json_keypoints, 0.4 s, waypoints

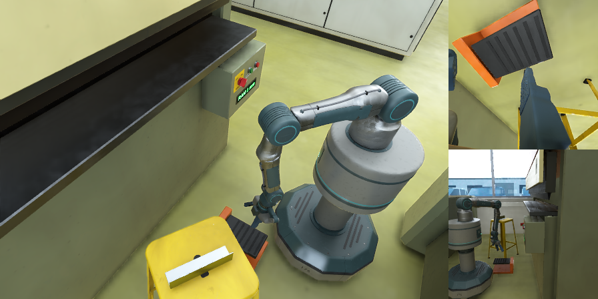R 297 302 299, 12 14 -98, -76 65 0, 90. Camera 118 1001 1509, 32 -61 -72, -85 -52 6
{"arm": {"points": [282.9, 285.9, 417.2, 338.8, 266.1, 299.3, 255.7, 338.1, 299.1]}}

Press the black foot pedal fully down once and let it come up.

{"done": true}
